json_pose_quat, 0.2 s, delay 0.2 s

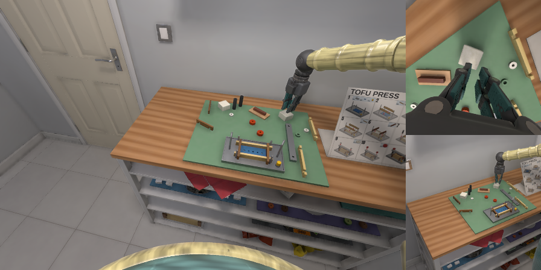R 906 -392 101, -1 1 -100, -86 -52 0, 19. Base. Camera 133 3 641, 71 3 -70, 5 -100 0
{"arm": {"position": [0.906, -0.392, 0.101], "rotation": [0.001, -0.871, 0.491, 0.006], "gripper": 0.019}, "base": [0.000, 0.000, 0.000]}

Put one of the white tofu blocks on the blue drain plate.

{"arm": {"position": [0.932, -0.406, 0.084], "rotation": [0.001, -0.857, 0.515, -0.003]}}
